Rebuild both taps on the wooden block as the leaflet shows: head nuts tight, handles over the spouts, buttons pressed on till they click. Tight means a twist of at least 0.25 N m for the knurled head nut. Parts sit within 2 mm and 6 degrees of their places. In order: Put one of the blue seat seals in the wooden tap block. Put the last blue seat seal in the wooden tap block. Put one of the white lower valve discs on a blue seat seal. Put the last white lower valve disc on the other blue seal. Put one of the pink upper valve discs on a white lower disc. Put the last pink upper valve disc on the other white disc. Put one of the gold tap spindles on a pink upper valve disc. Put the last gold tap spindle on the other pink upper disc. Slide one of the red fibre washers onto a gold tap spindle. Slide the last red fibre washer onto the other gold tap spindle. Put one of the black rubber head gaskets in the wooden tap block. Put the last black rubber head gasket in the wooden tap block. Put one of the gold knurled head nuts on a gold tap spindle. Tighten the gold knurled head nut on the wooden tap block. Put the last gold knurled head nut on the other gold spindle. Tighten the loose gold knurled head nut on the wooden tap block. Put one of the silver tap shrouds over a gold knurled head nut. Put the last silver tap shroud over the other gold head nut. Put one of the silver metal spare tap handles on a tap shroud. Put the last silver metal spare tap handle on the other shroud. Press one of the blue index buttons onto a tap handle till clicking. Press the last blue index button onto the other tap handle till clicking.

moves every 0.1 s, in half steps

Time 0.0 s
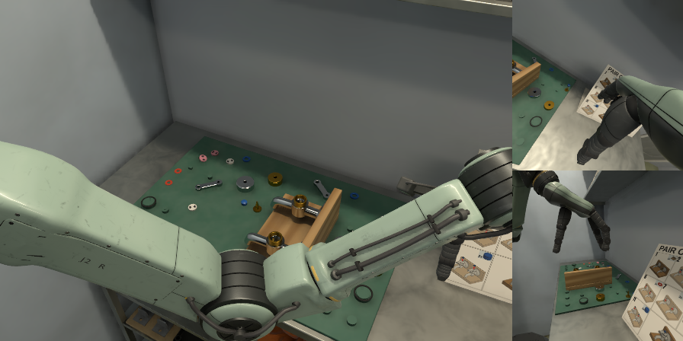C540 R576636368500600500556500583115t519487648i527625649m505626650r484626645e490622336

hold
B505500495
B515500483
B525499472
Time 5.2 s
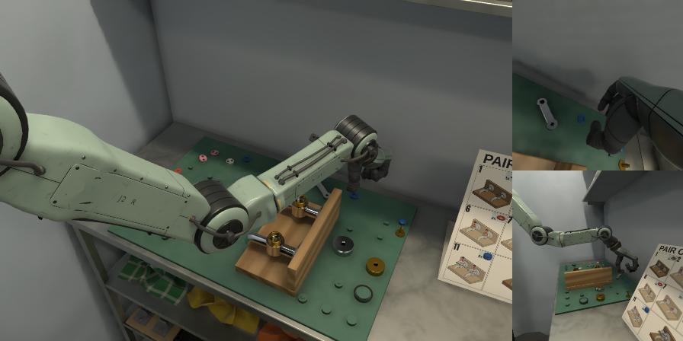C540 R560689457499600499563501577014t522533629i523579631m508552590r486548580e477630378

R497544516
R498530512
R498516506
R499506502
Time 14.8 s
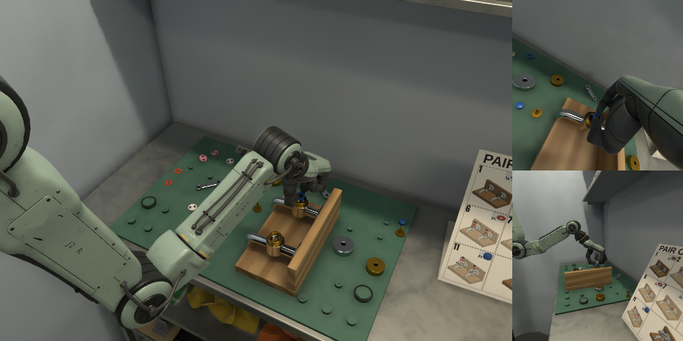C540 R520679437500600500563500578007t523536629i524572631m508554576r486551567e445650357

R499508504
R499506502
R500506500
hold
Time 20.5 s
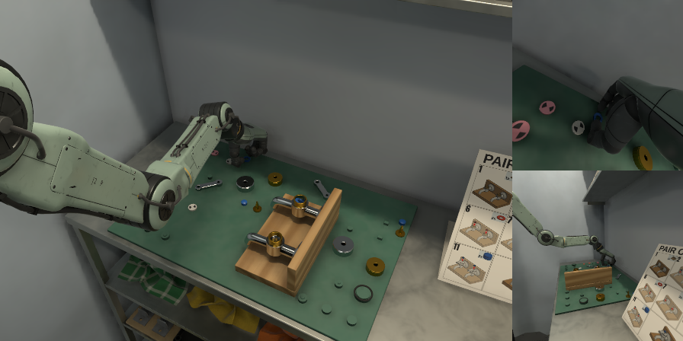C540 R486704501500600500563500577010t522536629i523577631m508552589r486548580e444635394

hold
Rt500503500i500495500
Rt500497500i500499500
Rt500500499i500498499m500500499r500500499
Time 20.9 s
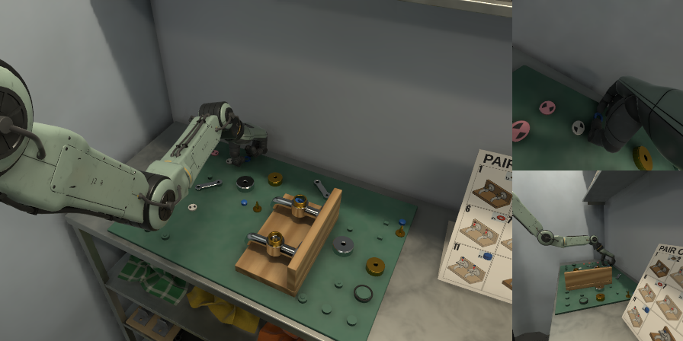C540 R486704502500600500563500577006t522538629i524573631m508552589r486548580e444635394

Rt501502498i501497498m500500496r500500497
Rt501504498i501496498r500500496
Rt500504499m500500496r500500496
Rt500504498i501495498m500500496r500500497
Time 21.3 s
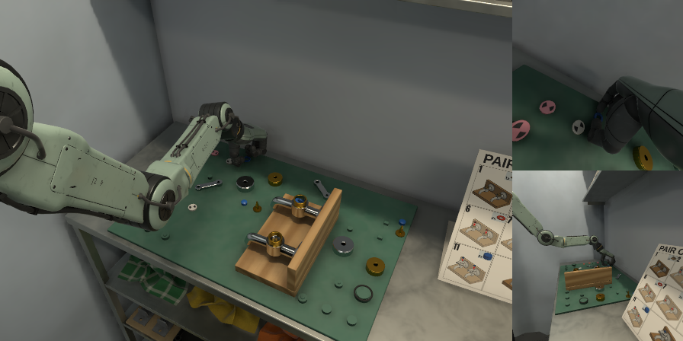C540 R486704501500600500563500577006t523537629i524573630m508553584r486548575e444635394

Rt500505498m500500496r500500497
R500496500t500506498i500494498m500500496r500501497
R500490500m500500496r500501497
R500486500i501494498m500500496r500501497
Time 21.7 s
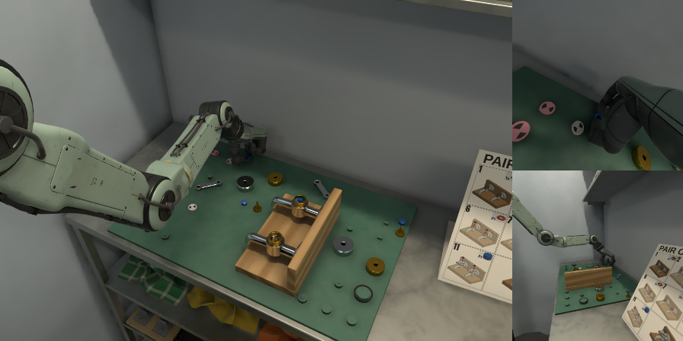C540 R486703501500600500563500577006t522537629i524572631m508553580r486549572e443635394

R500484500
R500488500i501494497m500501498r500501497
hold
hold
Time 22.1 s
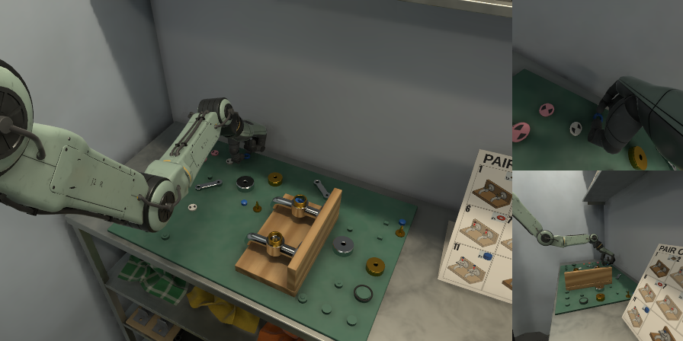C540 R486701501500600500563500577007t522537629i524572631m508554576r486550568e443636394

Rm500501499r500501499
R500498500
R500490500
R500482497
R502468488
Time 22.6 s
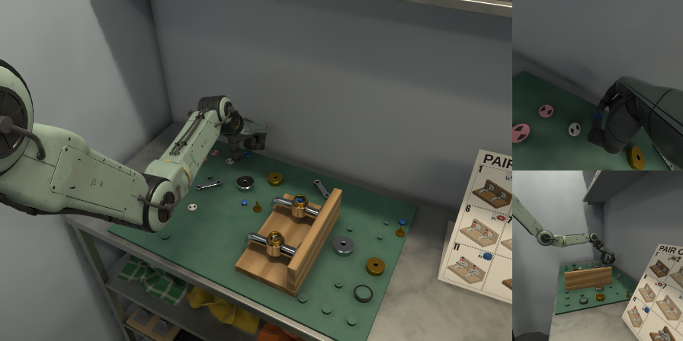C540 R486698501500600500563500577007t522537629i524572631m508555576r486551567e443636393

R505458475
R511454457
R515456436499498502500
R517458420
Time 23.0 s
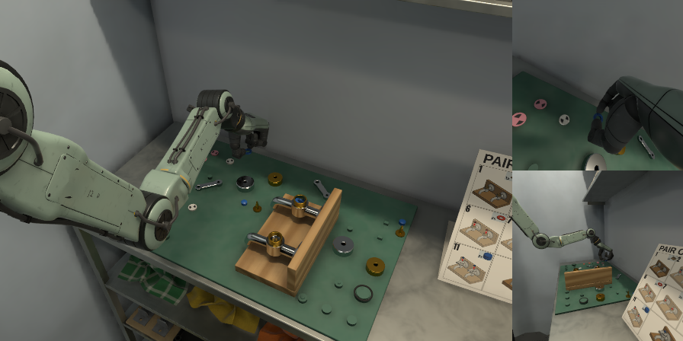C540 R488689492500600500563500578007t522537629i524572631m508555576r486551567e443641385

R518464411499500504500
R518470405
R520474405497500503500
R520478405497500503500
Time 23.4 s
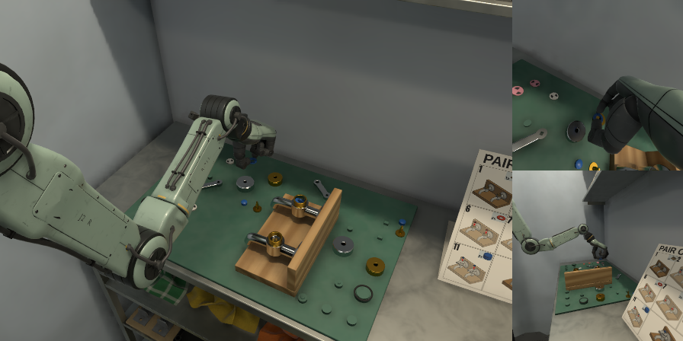C540 R492681472498600501563501578007t522537629i524572631m508555576r486551567e441647370

R519482403497500503500
R520486402497500503500
R521488400497500503500
R520490402497500503500
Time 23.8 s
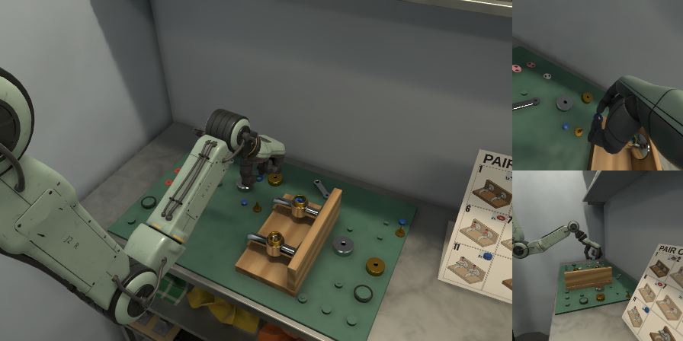C540 R496677450496600501563502578007t522537629i524572631m508555576r486551567e437651357

R520492402
R520494402497500503500
R520498402
R518502408499500502500
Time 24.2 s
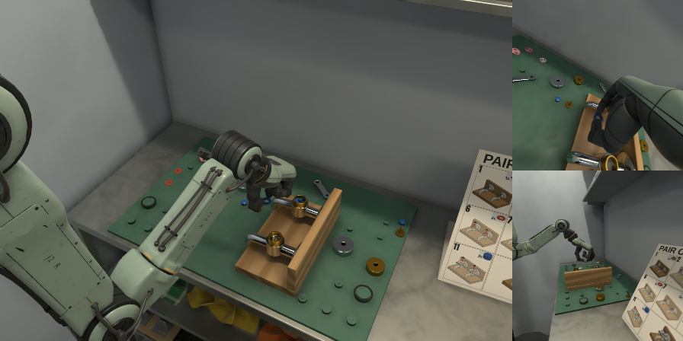C540 R500676431495600500563503578007t522537629i524572631m508555576r486551567e432652346

R516506416499500502500
R513508432
R511508447499500502500
R508510462
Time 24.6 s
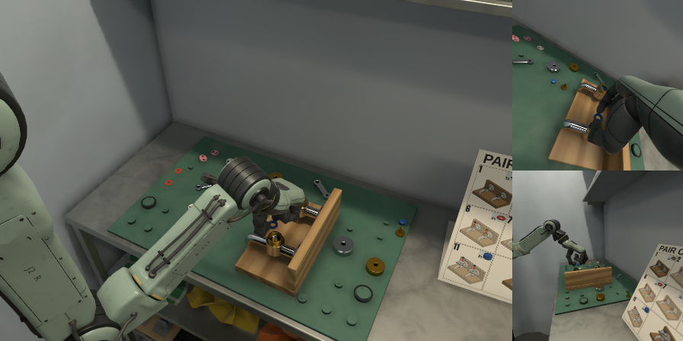C540 R503677413494600501563503578007t522537629i524572631m508555576r486551567e427653340

R507508477
R503506490
R501506496
hold
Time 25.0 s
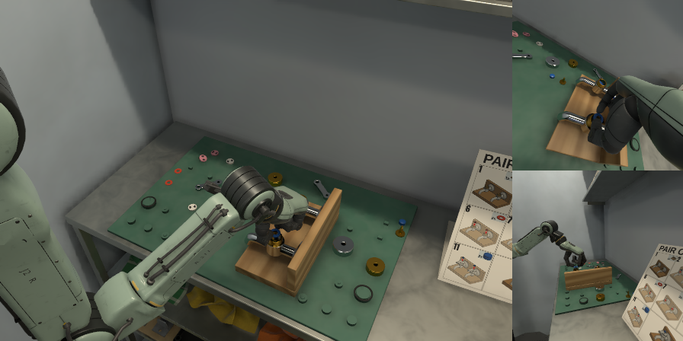C540 R504679409494600500563504578007t522537629i524572631m508555576r486551567e425653339

R500502500
hold
hold
R500504500
R498506499
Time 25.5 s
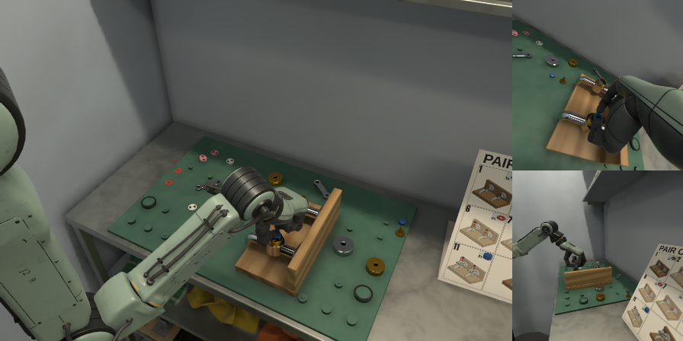C540 R504679409494600500563504578007t522537629i524572631m508555576r486551567e425653339

R498506499
R500504500
hold
hold
R500502500t501505498i501496498
